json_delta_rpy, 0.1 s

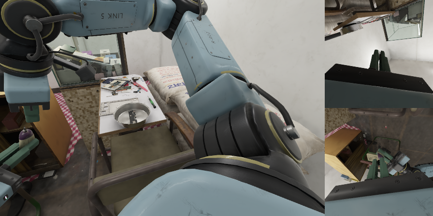R 406 -171 931, 47 10 -88, -79 49 -37, 8. L 462 -149 836, 26 -97 -1, 84 22 50, 5. Camera 59 -79 1107, 36 -74 -57, -90 -44 0

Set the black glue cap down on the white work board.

{"right": {"position": {"x": -3.1, "y": -12.0, "z": -2.2}, "rotation": {"roll": 0.8, "pitch": 0.9, "yaw": -3.7}, "grip": 0.00}, "left": {"grip": 0.00}}
